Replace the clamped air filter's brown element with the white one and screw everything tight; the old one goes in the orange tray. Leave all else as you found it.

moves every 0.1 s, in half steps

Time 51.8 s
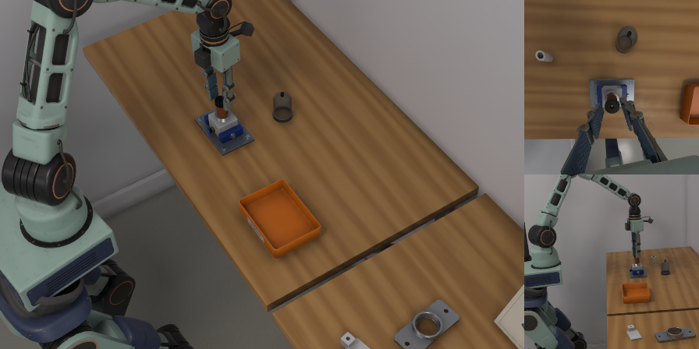C551 R465845590500600500572500430034e404730546

R500500500500498500466
hold
R498500501500500500500
R498500501500496500500
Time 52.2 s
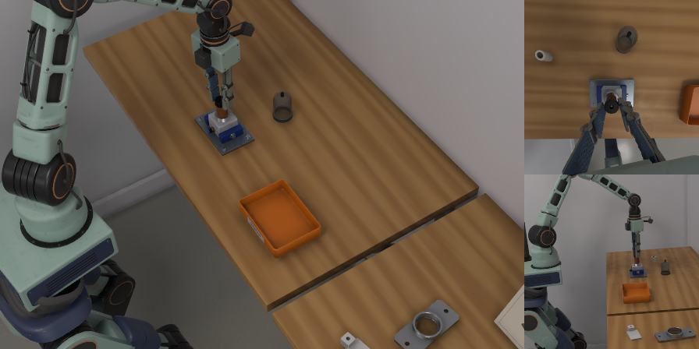C551 R465845590500600500572500430030e404730546

R498500501500472500500
R498500501500442500500
R498500501500416500500
R498500501500398500500
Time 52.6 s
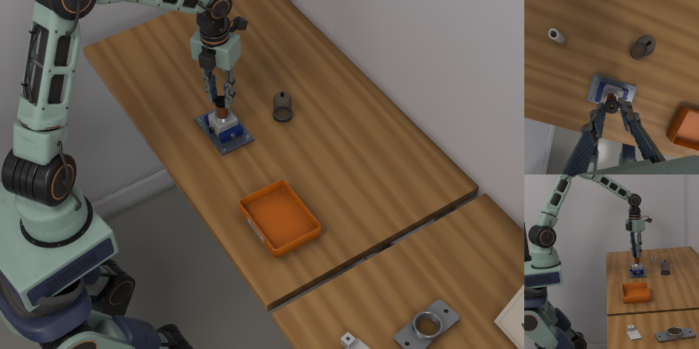C551 R465845590500600500593500464030e406729544

R498500501500392500500
R498500501500390500500
R498500501501390502500
R498500501501390502500
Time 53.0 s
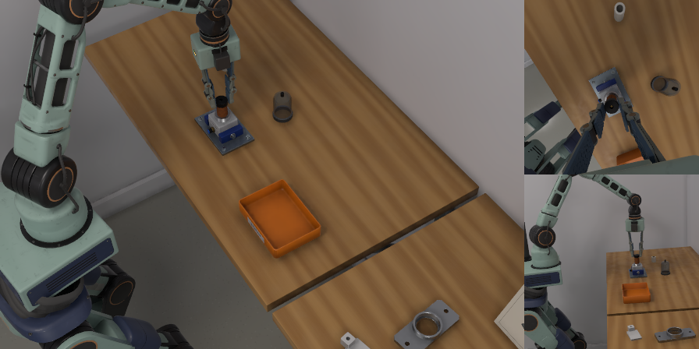C551 R465845590500600500589500545030e409728541

R498500501501392502500
R498500501501392502500
R498500501499390503500
R498500501499390503500
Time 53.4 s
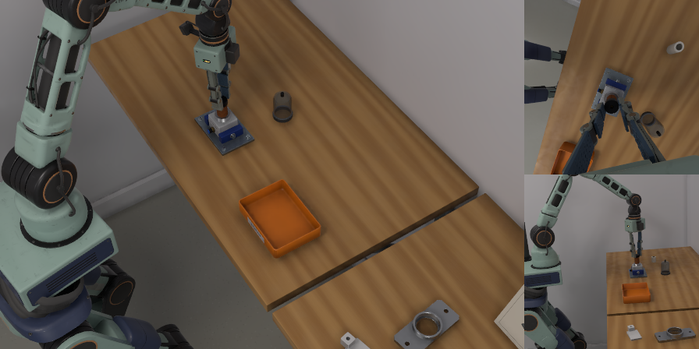C551 R465845590501600500527500596030e412728537

R498500501499390503500
R498500501499390503500
R498500501501392502500
R498500501500392500500
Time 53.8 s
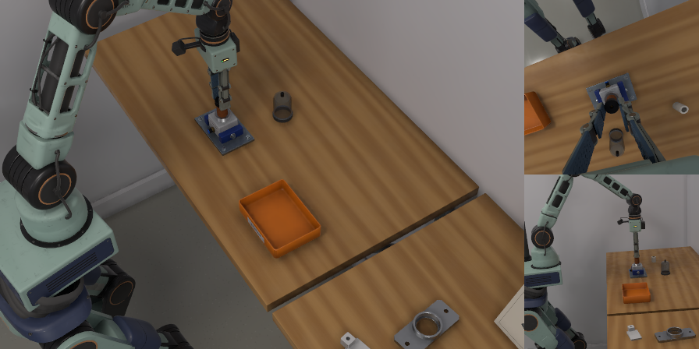C551 R465845590500600500456500590030e416728534

R498500501500392500500
R498500501499392503500
R498500501499390503500
R498500501501390502500
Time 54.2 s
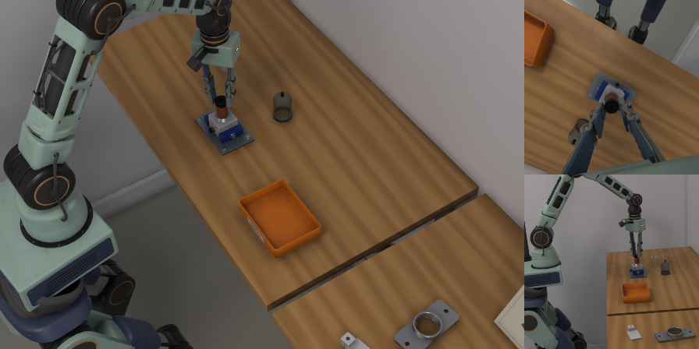C551 R465845590500600500402500517030e420729531

R498500501501392502500
R498500501501390502500
R498500501501390502500e526506478
R498500501499392503500
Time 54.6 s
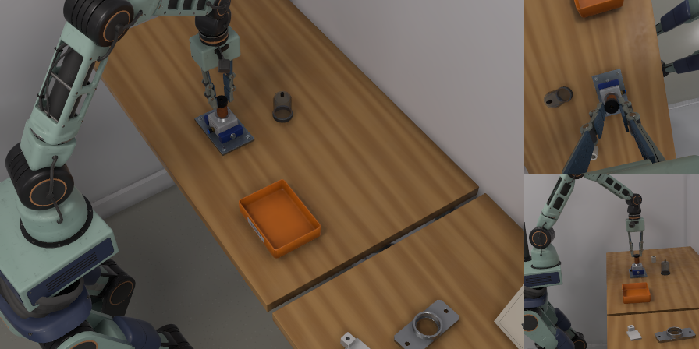C551 R465845590501600500421501439030e424729527

R498500501499392503500
R498500501499392503500
R498500501499390503500
R498500501499390503500
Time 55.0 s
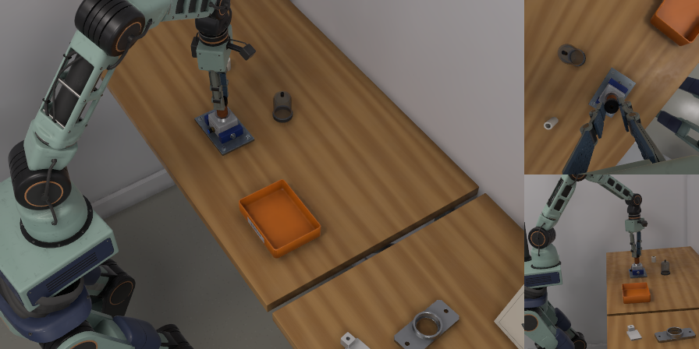C551 R465845590501600500492500400030e428731523

R498500501499392503500
R498500501498394501500
R498500501498408501500
R498500501498430501500
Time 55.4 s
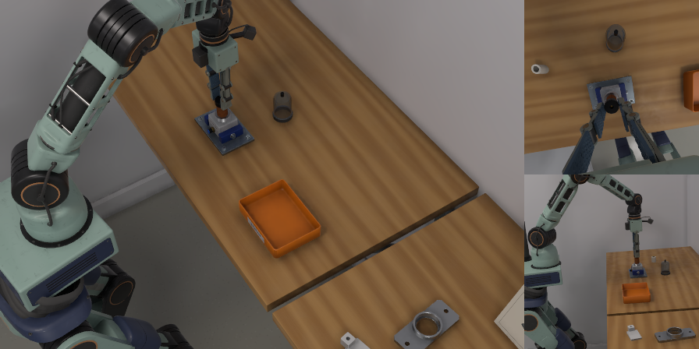C551 R465845590500600500564500423030e434733519

R498500501500460500500
hold
hold
R498500501498500501512
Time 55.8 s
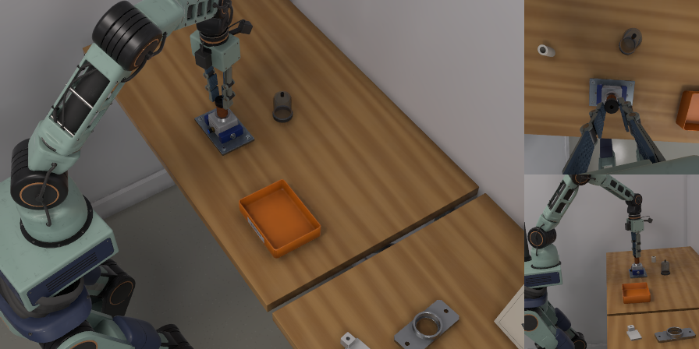C551 R465845590500600500577500436030e435734518

hold
R500500500500502500500
hold
R502500499500506500500
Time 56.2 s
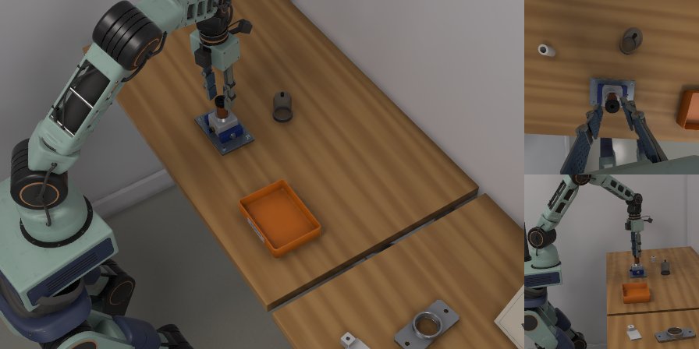C551 R465844590500600500577500436042e435734518

R502502499500528500500
R500500500500556500500
R498500501500584500500
R500500500499602498500
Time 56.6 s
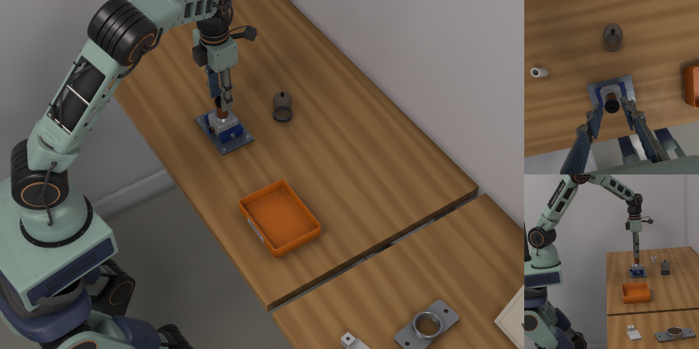C551 R465845590500600500546500411042e433733520

R500500500499608498500
R500500500500608500500
R502500499500608500500
R502500499499608498500
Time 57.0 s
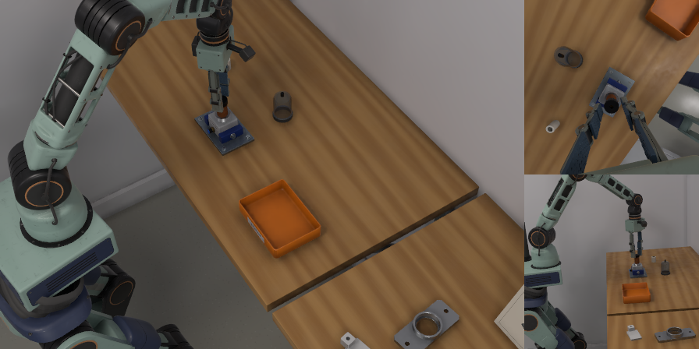C551 R465845590500600500475500403042e427731524

R500498500499610498500
R498498501500610500500
R500500500500608500500
R500500500499610498500
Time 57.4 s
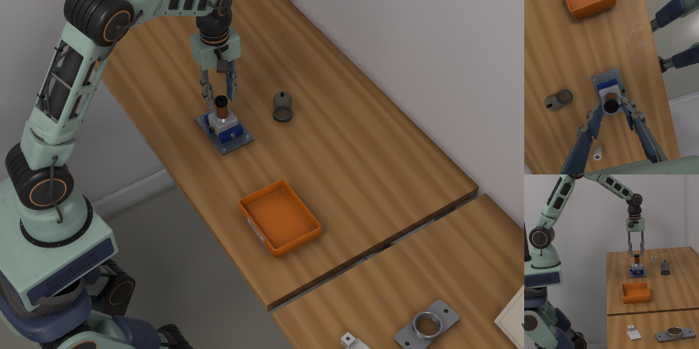C551 R465845590500600500407500463042e422729528

R500500500499608498500
R500500500500608500500
R500500500500608500500
R500500500500610500500
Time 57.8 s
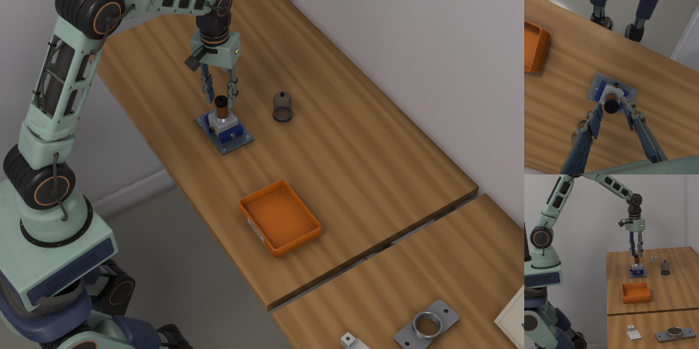C551 R465845590500600500410500544042e418728532

R500500500500608500500
R500500500499610498500
R500500500499608498500
R500500500500608500500
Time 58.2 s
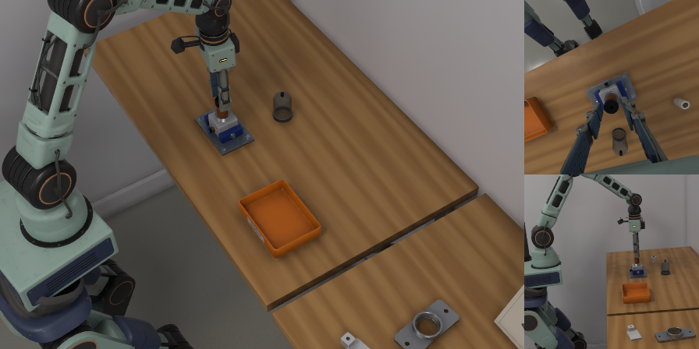C551 R465845590500600500472500596042e414728535

R500500500500608500500
R500500500500608500500
R498500501500610500500
R500500500499608498500
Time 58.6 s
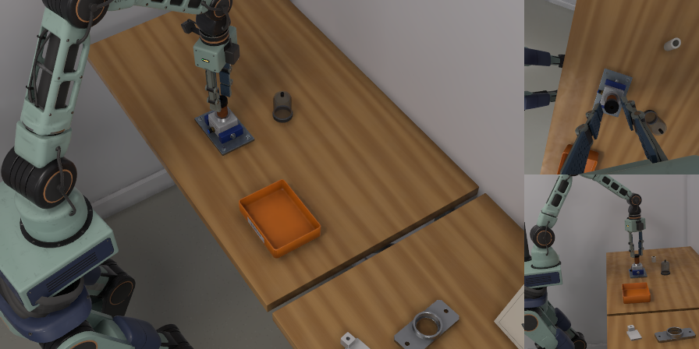C551 R465845590500600500553500585042e411728538

R500500500499608498500
R500500500500610500500
R500500500500610500500
R500500500500610500500e489502512
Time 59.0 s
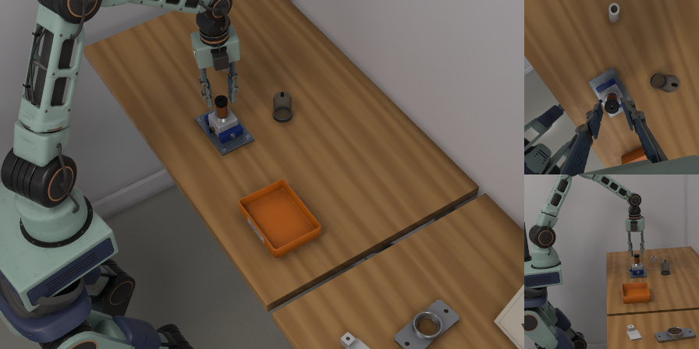C551 R465844590500600500598500518042e407729542

R500500500500608500500
R499502498499606498500
R500502500497590499500
R498500501500570500500
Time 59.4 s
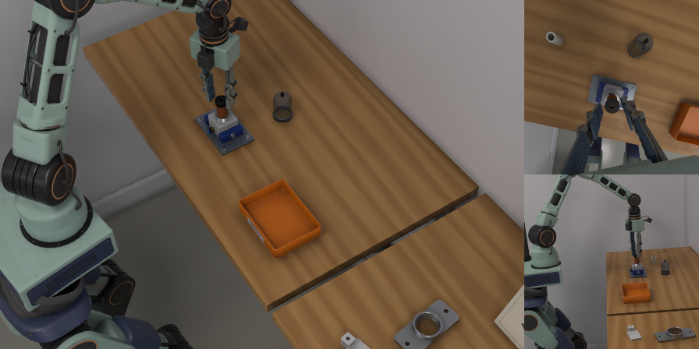C551 R465845590500600500583500444042e404729545

R500498500500540500500
R500498500500514500500
R500500500
R500502500500498500460
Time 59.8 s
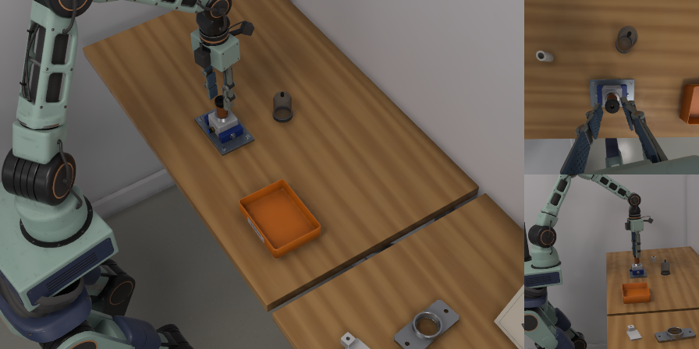C551 R465845590500600500572500430042e404729546

R500500500500498500460
R500500500500500500460
R500500500500500500465
hold
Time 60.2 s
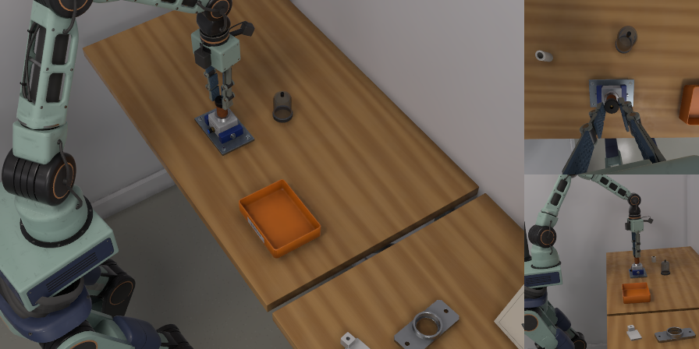C551 R465845590500600500572500430030e404730546

hold
R498500501500496500500
R498500501500472500500
R498500501500442500500
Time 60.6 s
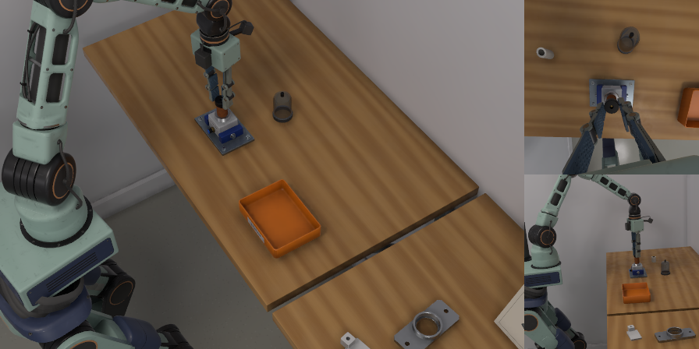C551 R465845590500600500578500437030e404729546

R498500501500416500500
R498500501500398500500
R498500501501390502500
R498500501501390502500
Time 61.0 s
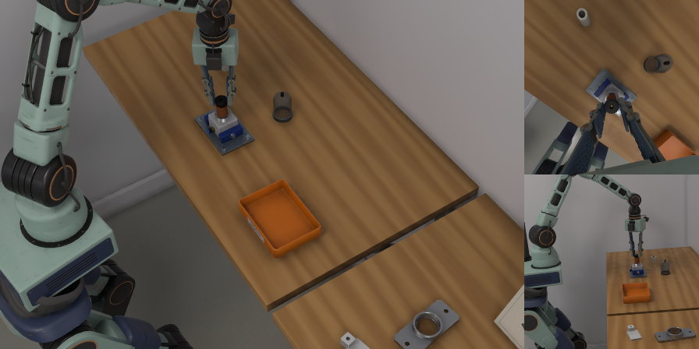C551 R465845590500600500600500504030e407729542

R498500501501390502500
R498500501501390502500
R498500501501390502500
R498500501501392502500
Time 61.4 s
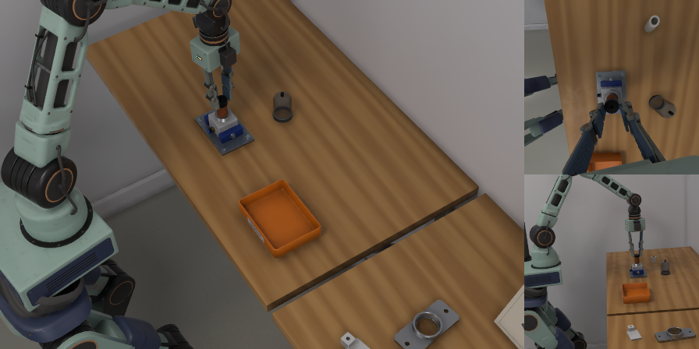C551 R465845590501600500564500577030e411728539

R498500501499390503500
R498500501499390503500
R498500501499392503500
R498500501499390503500
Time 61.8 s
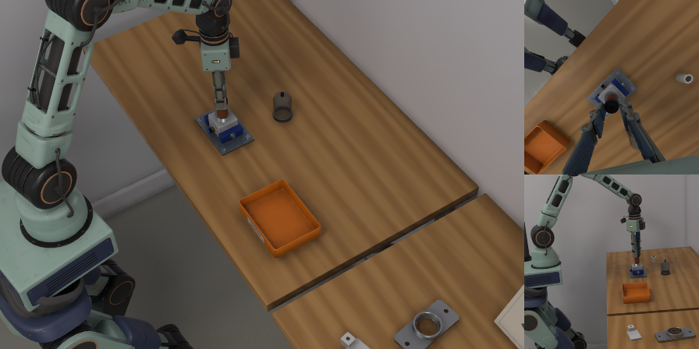C551 R465844590500600500486500599030e414728536

R498500501501392502500
R498500501500390500500
R498500501500392500500
R498500501501392502500
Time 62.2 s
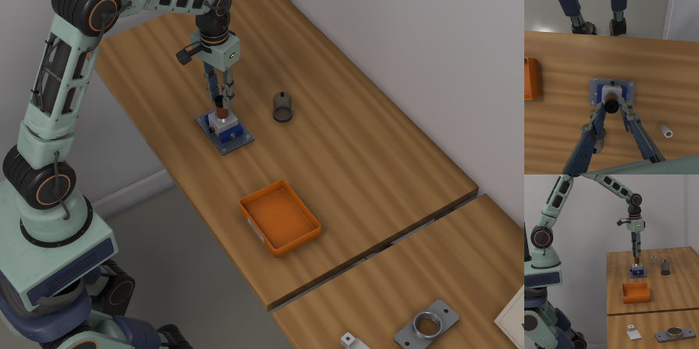C551 R465844590501600500417500556030e417728532

R498500501499392503500
R498500501499390503500
R498500501501390502500e524506479
R498500501501390502500
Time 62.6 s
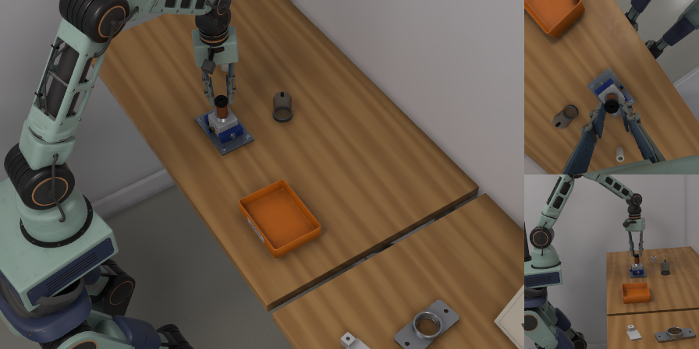C551 R465844590501600500403501477030e421729529

R498500501501390502500
R500500500499390503500
R500500500499392503500
R500500500499390503500
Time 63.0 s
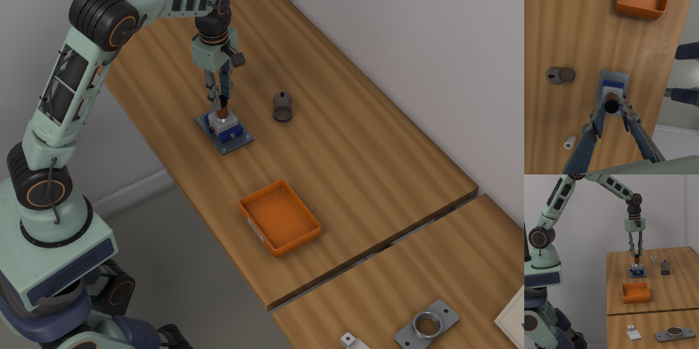C551 R465844590501600500452500412030e426730525

R500500500499392503500
R500500500499392503500
R498500501498392501500
R498500501498394501500
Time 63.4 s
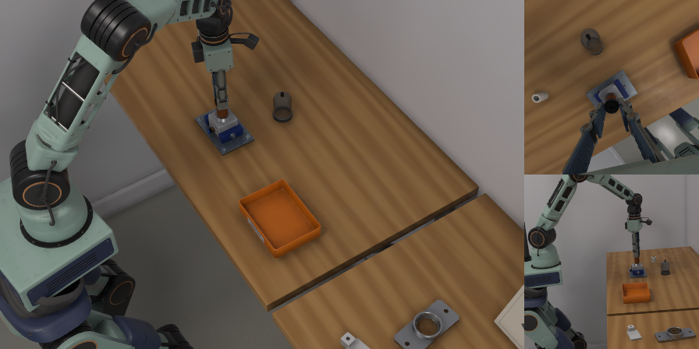C551 R465844590500600500533500406030e431732521

R498500501500408500500
R500500500500428500500
R500496500500462500500
R500492500501488502500
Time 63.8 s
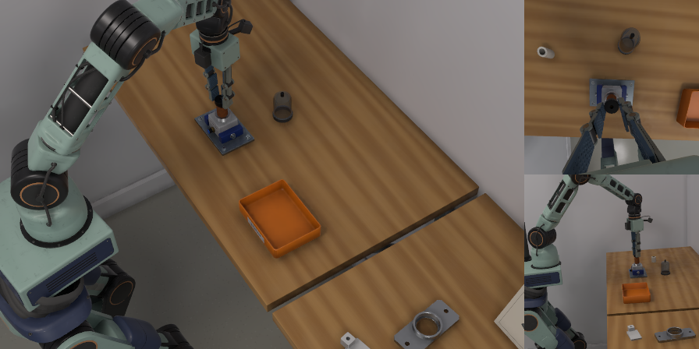C551 R465844590500600500576500435030e434734518

hold
R500498500
hold
hold
R500494500
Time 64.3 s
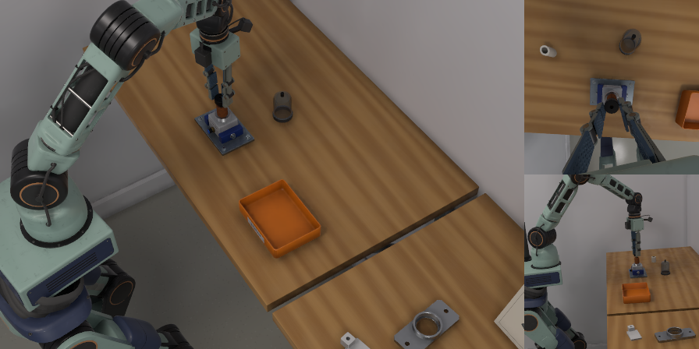C551 R465843590500600501577500436030e434734518

R502486499
R510476486498506501500
R520472469498514501500
R535494448500522500500
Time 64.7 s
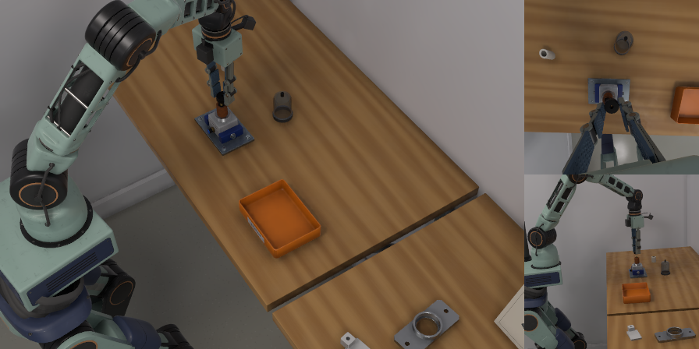C551 R467839587500600500573500432030e432732515

R547526430500528500500
R550554428500532500500
R547570434499534498500
R542578440499534498500
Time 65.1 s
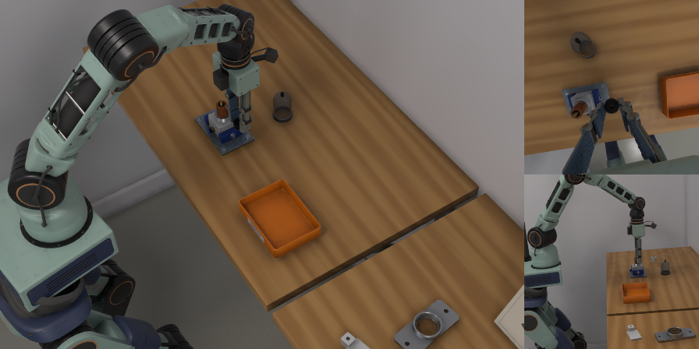C551 R478849572500600500555500417030e435733510

R537582444499532498500
R527576458499526498500
R516564477501518497500
R506546491499510498500
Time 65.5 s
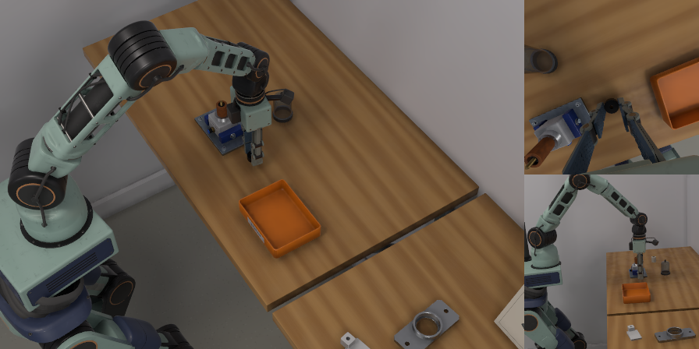C551 R484865563500600500538500407030e442739510

R501526497500502500516
R500508500
hold
hold
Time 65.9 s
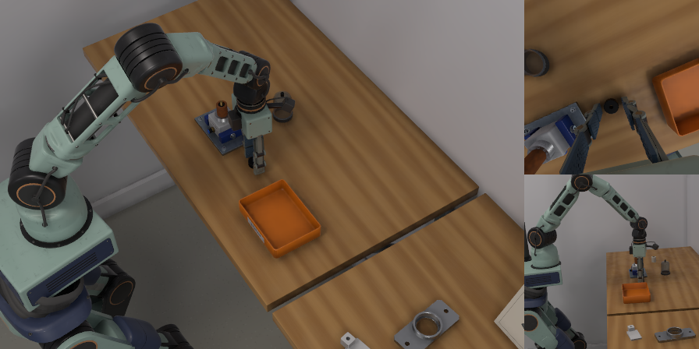C551 R484869562500600500537500407045e444740511

hold
hold
R500488500
R499470503
R493444512503498493500
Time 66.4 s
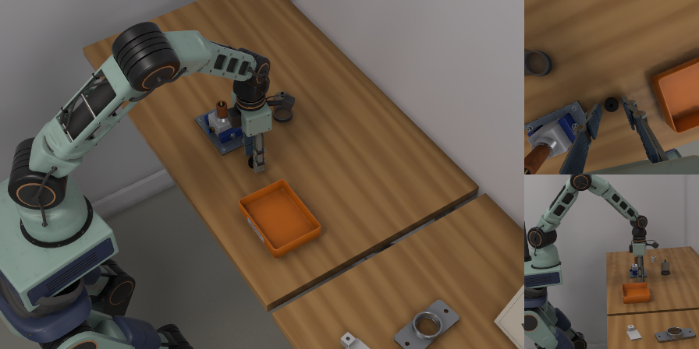C551 R484866563500600500537500407046e442739510

R484426523507494488500
R473420535509492484500
R465424545509490484500
R460432556510488483500
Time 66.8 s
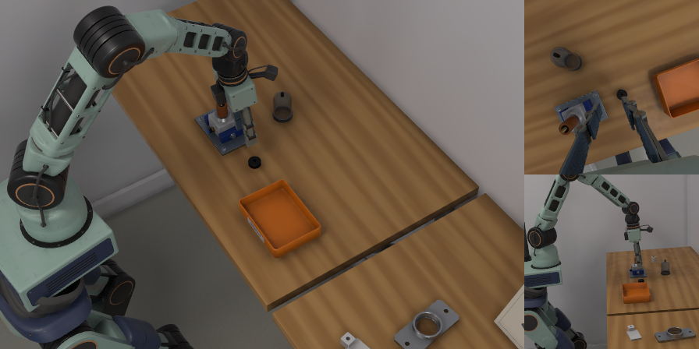C551 R480851569510599506541501409046e428728509

R457440561509488482500
R451458567509490482500
R449482571508490483500
R459512557505492487500
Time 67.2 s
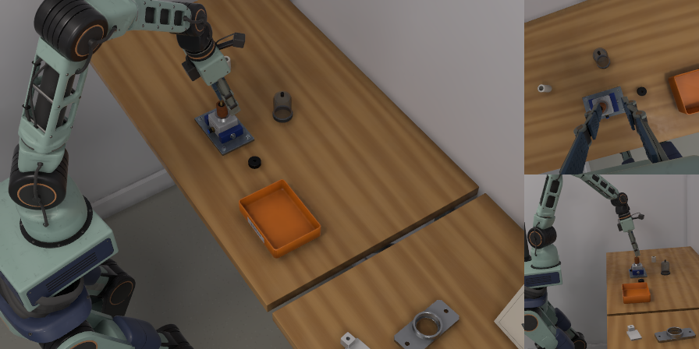C551 R468839584524596514550500413046e414722512

R472534538505494489500
R488546518
R496546505
R500536500
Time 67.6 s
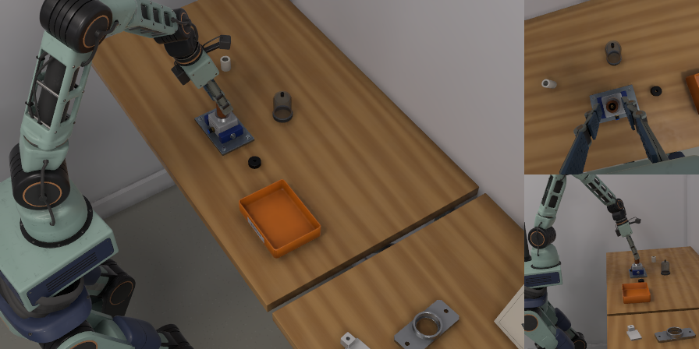C551 R464848590528594517552500415046e416724518

R500524500
R500512500
hold
hold
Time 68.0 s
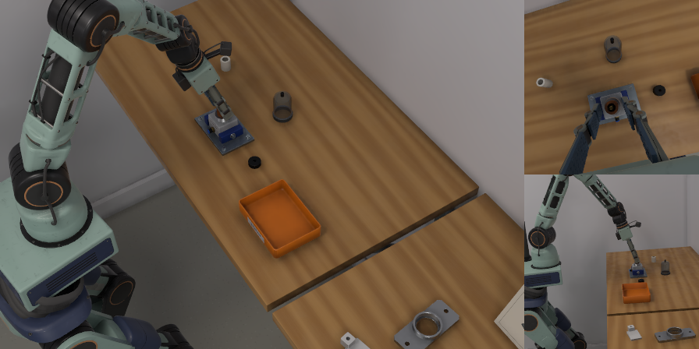C551 R464851590528594517552500415046e418725520

R500498500500500500460
R500498500500500500460
R500500500500500500460
R500500500500500500464
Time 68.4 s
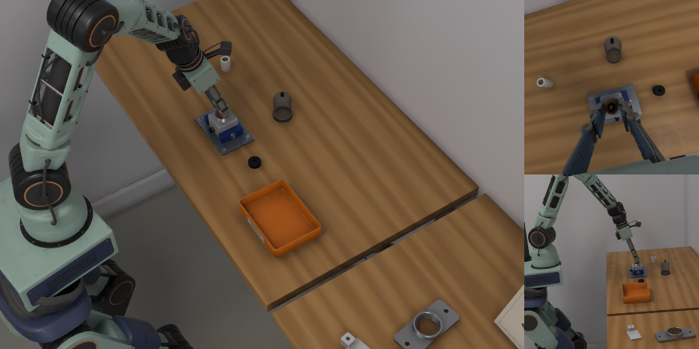C551 R464851590528594517552500415025e418725520

hold
hold
hold
hold
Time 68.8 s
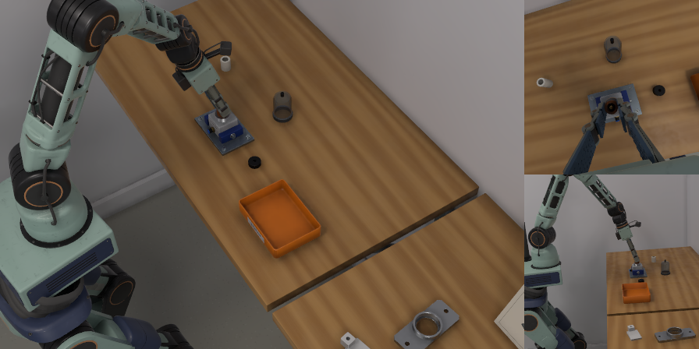C551 R464851590528594517552500415025e418725520

R500486500
R500470500
R500452500
R502442496
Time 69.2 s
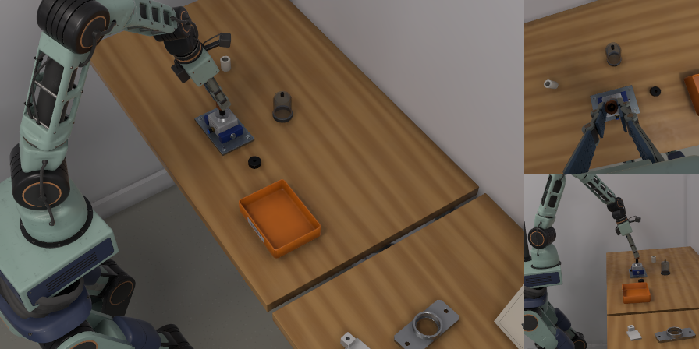C551 R464843590528594517552500415025e415723517

R508446483500504500500
R515460466499510503500
R529486439499516503500
R541508417498522501500
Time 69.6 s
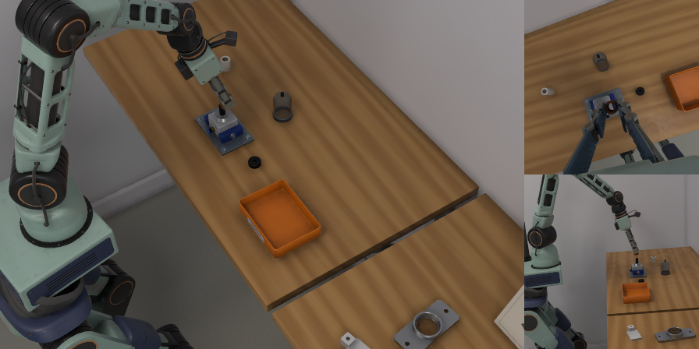C551 R469837579529595515544500410025e408720511

R542522409498526501500
R543524406498528501500
R544524408498528501500
R544526408500528500500
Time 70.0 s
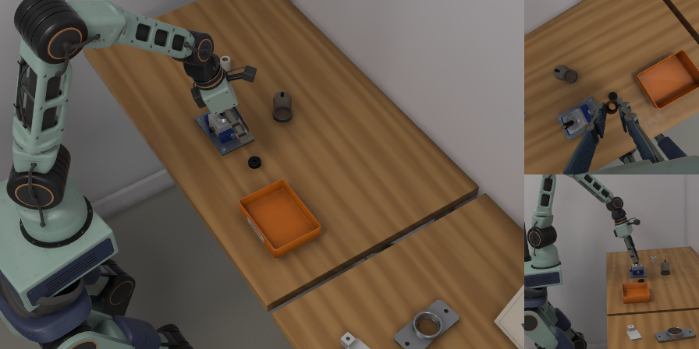C551 R478842561530595509527500404025e408719508

R543526406499528498500
R543526406499528498500
R542526409499528498500
R543526406499526498500
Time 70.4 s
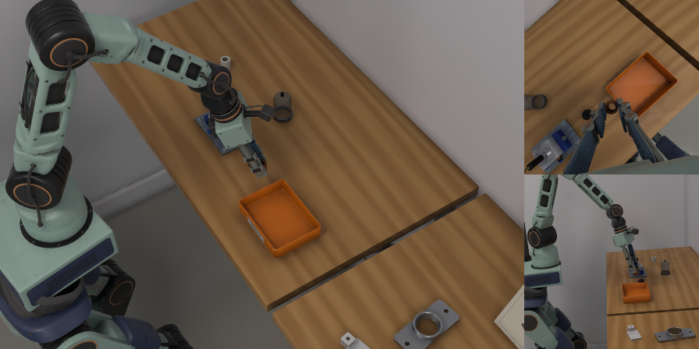C551 R488848538531595502503501400025e412721505

R543524406499524498500
R542522412499522498500
R533520427498518497500
R525514447498512497500
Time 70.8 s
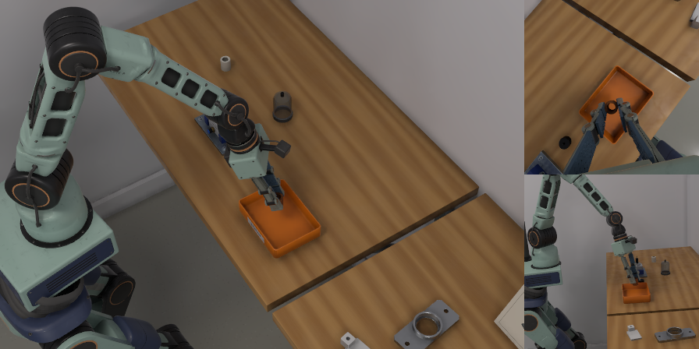C551 R496853520532595496488500401025e417723501

R513506472499506498500
hold
hold
hold
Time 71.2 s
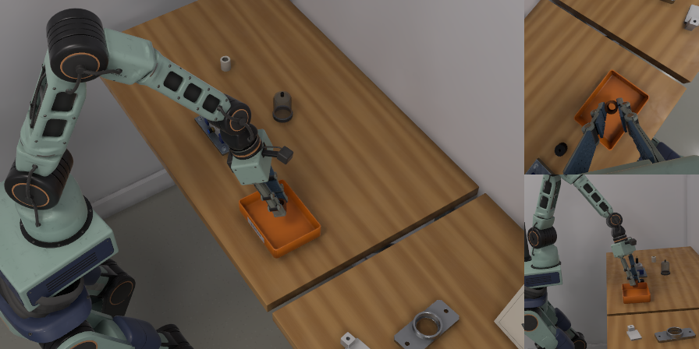C551 R498854518533594496487500401025e418723500

R500528500
R500556500
R501558502
R498542501500500500517
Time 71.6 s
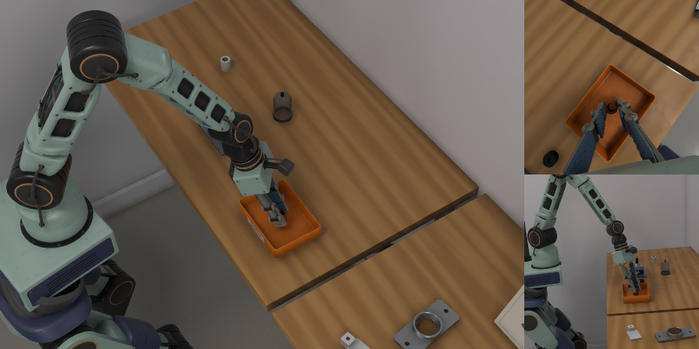C551 R498864518532595496487500401025e425726503

R498522501
hold
hold
hold
hold
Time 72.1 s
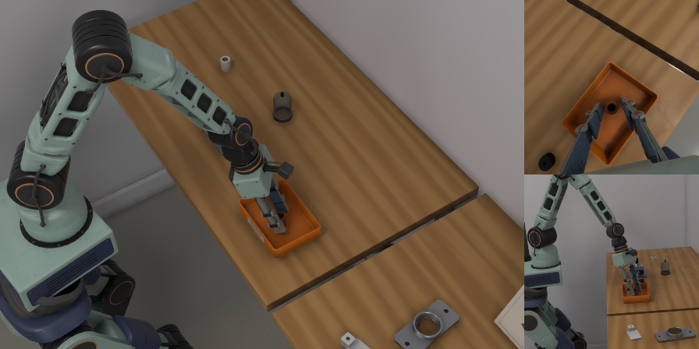C551 R498866518532595496487500401042e427728504

R500472500
R499442503500500500516
R495434521500494500500
R487446545499488503500
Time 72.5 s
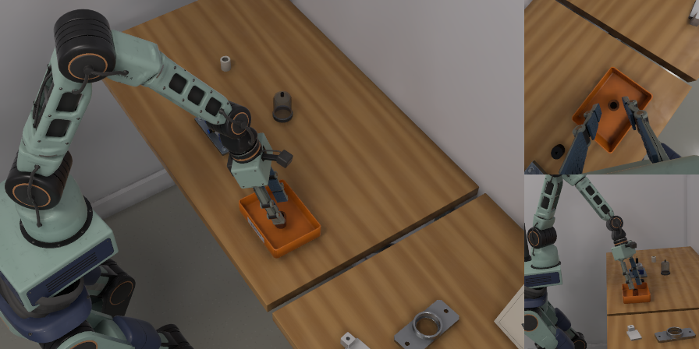C551 R497856520533594496489500401054e420724501

R480460574499486503500
R476472596501482502500
R474480604501480502500
R472480606499480503500
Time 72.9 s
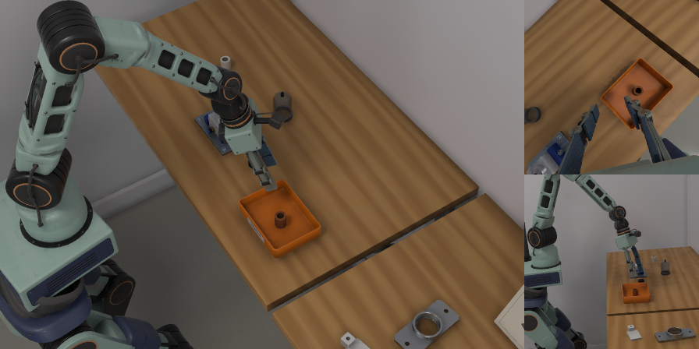C551 R493849537532595500500500400058e416722505

R472478606501478502500
R472478606501478502500
R474478604501476502500
R474480604501476502500e516508516
